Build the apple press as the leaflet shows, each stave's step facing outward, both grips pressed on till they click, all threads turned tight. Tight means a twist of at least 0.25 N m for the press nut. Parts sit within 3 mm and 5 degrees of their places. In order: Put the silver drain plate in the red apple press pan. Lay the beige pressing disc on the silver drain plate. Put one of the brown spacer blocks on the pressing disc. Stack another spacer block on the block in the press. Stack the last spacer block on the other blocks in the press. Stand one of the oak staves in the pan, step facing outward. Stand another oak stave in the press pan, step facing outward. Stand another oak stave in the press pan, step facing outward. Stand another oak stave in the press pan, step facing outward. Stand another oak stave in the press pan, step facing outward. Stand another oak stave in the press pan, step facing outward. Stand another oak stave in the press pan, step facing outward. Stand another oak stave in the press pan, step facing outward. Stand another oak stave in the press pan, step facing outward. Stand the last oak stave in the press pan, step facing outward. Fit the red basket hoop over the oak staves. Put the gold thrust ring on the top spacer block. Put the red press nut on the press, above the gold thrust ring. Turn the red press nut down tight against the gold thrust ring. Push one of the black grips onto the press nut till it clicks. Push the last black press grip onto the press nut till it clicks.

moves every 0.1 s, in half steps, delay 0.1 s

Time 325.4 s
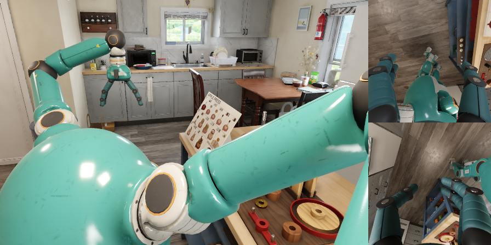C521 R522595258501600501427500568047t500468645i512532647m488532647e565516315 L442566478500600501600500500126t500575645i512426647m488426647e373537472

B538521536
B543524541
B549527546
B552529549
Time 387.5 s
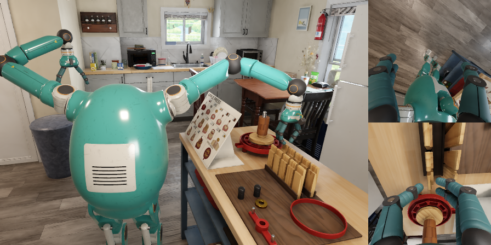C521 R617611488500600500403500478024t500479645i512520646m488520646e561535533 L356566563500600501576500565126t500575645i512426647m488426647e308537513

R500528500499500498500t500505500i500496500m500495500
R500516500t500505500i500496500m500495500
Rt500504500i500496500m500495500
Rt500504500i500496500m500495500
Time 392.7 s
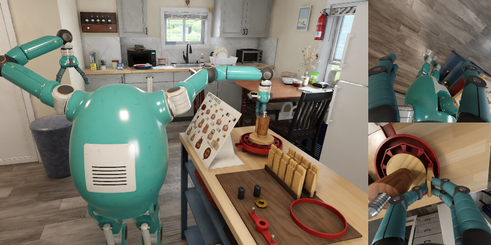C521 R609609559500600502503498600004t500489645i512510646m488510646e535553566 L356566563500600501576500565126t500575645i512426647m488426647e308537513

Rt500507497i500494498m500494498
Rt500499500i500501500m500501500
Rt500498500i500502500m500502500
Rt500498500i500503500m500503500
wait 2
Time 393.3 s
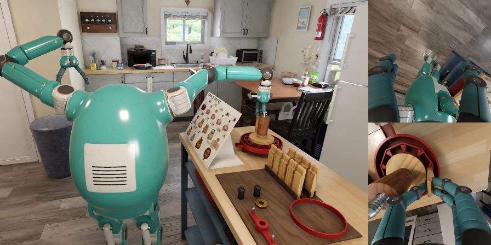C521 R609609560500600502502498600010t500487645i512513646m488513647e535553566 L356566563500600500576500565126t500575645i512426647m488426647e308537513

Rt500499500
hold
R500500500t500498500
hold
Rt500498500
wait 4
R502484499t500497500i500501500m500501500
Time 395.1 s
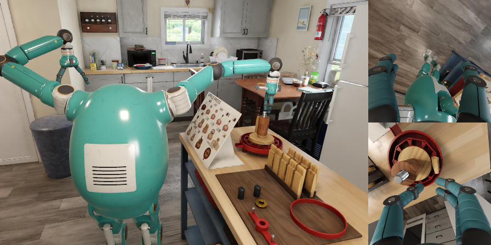C521 R617596553500600502519498598023t500480645i512519646m488520647e543547559 L356566563500600501576500565126t500575645i512426647m488426647e308537513

R521492428500542500500
R506502406500548500500
R488510397498550501500
R473516395498550501500
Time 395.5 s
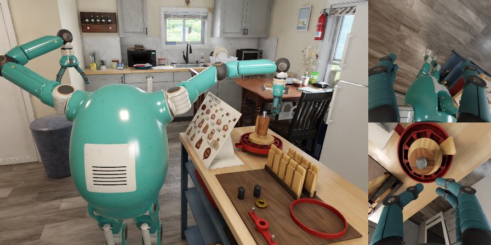C521 R619595536500600502548498588024t500479645i512520646m488520647e548547555 L356566563500600501576500565126t500575645i512426647m488426647e308537513

R469520396498550501500
R467520395498550501500
R467520395498548501500
R467520397498548501500
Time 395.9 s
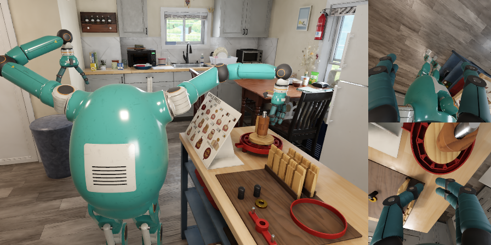C521 R612600513501600501577499563024t500479645i512520646m488520647e550548554 L356566563500600501576500565126t500575645i512426647m488426647e308537513

R470520398498548501500
R470524405498544501500
R473526416498538501500
R481526439498528501500
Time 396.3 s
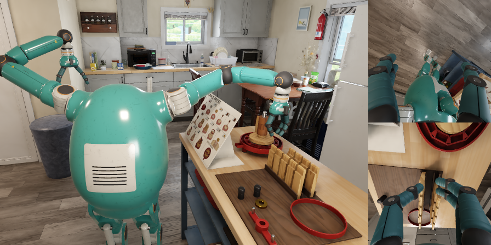C521 R606605491501600500594499534024t500479645i512520646m488520647e556550548 L356566563500600501576500565126t500575645i512426647m488426647e308537513

R489524466501518502500
R495516485
hold
R500500500
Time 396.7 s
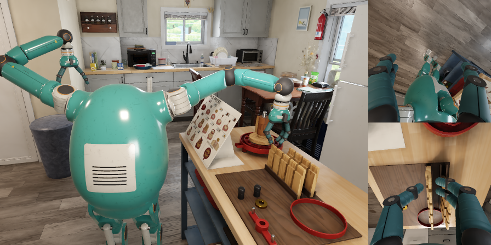C521 R603609484500600501597500523024t500479645i512520646m488520647e560551544 L356566563500600501576500565126t500575645i512426647m488426647e308537513

hold
hold
R500518500497500499500
R501534502t500504500i500496500m500495500
R501534502t500505500
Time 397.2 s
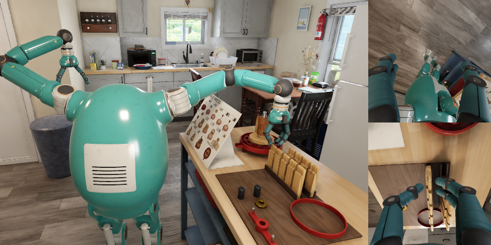C521 R603611484500600499597500523024t500479645i512520646m488520647e559552545 L356566563500600501576500565126t500575645i512426647m488426647e308537513

R500526500t500505500i500495500m500495500
R499514498t500505500i500495500m500494500
R500506500t500505500i500495500m500495500
Rt500505500i500495500m500494500
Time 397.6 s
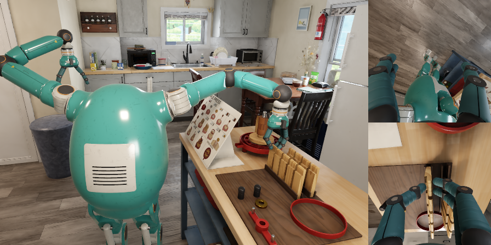C521 R603616484500600499597500523011t500485645i512514646m488513647e560553545 L356566563500600501576500565126t500575645i512426647m488426647e308537513

R500500500t500505500i500495500m500494500
Rt500501499i500499499m500498499
R500500500t500512494i500492496m500491495
Rt500522488i500484492m500483491
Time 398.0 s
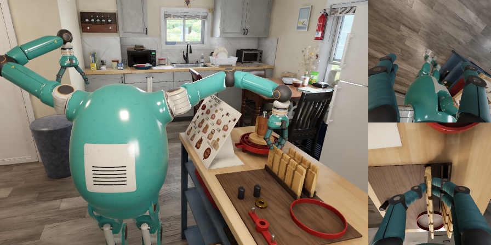C521 R603616484501600499597500523007t500487646i512512647m488511647e560553545 L356566563500600501576500565126t500575645i512426647m488426647e308537513

Rt500528483i500479489m500478488
R500496500t500527484i500479490m500479489
R500484500
R500468500
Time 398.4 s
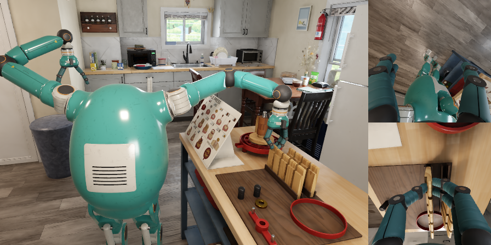C521 R603615484501600499597500523004t500489644i512510646m488510646e560553545 L356566563500600501576500565126t500575645i512426647m488426647e308537513

R501456502500498500500
R502452506501490502500
R509458520501470502500
R514468531500450500500
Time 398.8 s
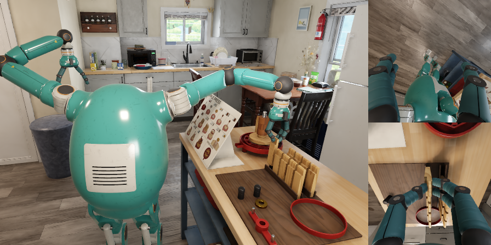C521 R604606486500600500596500529004t500489644i512510646m488510646e559551545 L356566563500600501576500565126t500575645i512426647m488426647e308537513

R518476538500438500500
R519480540500434500500
R519482540500434500500
R519484540500434500500
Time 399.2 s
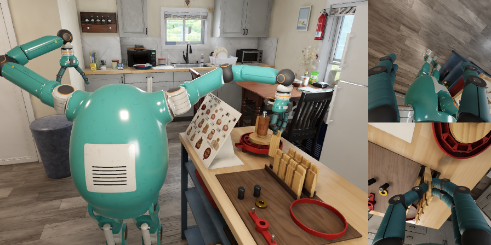C521 R608601494500600499573500569004t500489644i512510646m488510646e556548547 L356566563500600501576500565126t500575645i512426647m488426647e308537513

R519484540500434500500
R520484542500434500500
R519484540500434500500
R519484540501434502500
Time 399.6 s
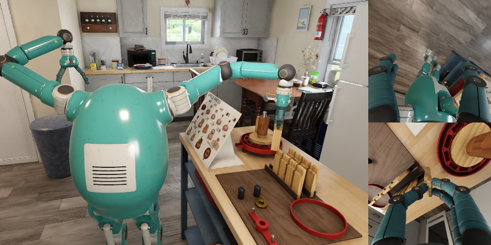C521 R612597503500600499530500595004t500489644i512511646m488510646e554545549 L356566563500600501576500565126t500575645i512426647m488426647e308537513

R519484540500434500500
R519484540502434499500
R517484541500434500500
R517486541500434500500
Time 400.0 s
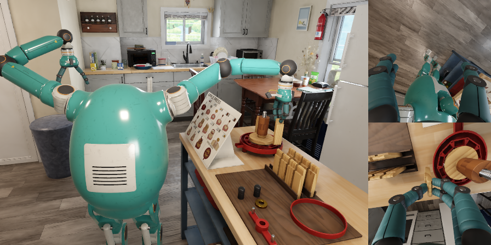C521 R616594512500600500481500598004t500489644i512511646m488510646e552542549 L356566563500600501576500565126t500575645i512426647m488426647e308537513

R516490543500434500500
R511492543500434500500
R508494544500434500500
R506496546502434499500
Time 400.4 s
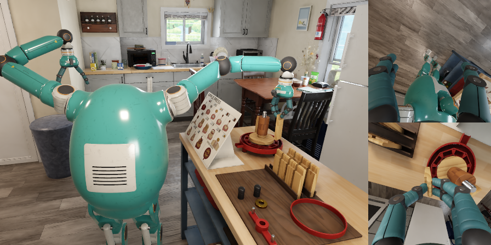C521 R619591521500600499436501577004t500489644i512511646m488510646e551539549 L356566563500600501576500565126t500575645i512426647m488426647e308537513

R506498546502434499500
R504500547500436500500
R502502547500436500500
R501502548500434500500
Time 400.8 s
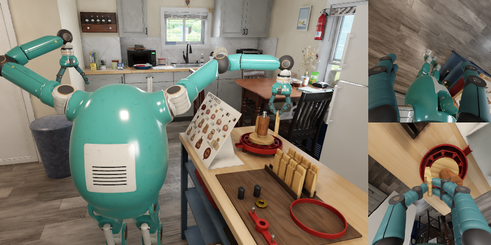C521 R620591531500600500407500537004t500489644i512511646m488510646e549537550 L356566563500600501576500565126t500575645i512426647m488426647e308537513

R502500547500434500500
R502500547500434500500
R502502546500434500500
R502502546502434499500
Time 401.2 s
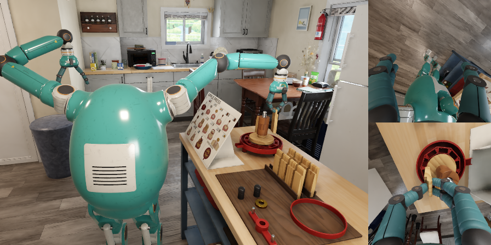C521 R621591542500600499401500487004t500489644i512511646m488510646e547536551 L356566563500600501576500565126t500575645i512426647m488426647e308537513

R502502547502434499500e499490496
R502502547500436500500
R502508546500436500500
R501516542502440499500
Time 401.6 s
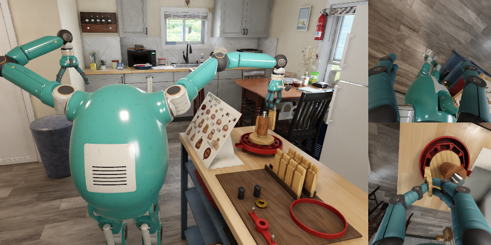C521 R621592552500600500419500441004t500489644i512511646m488510646e547535550 L356566563500600500576500565126t500575645i512426647m488426647e308537514

R500526527502460499500
R500530513500482500500
R501522504 L500500500
hold
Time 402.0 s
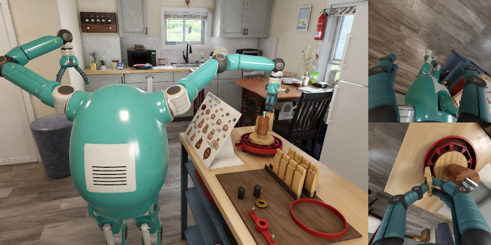C521 R621598557500600500437500422004t500489644i512511646m488510646e547537551 L356566563500600501576500565126t500575645i512426647m488426647e308537514

hold
hold
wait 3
R494508494498496501500
R489516487497494503500
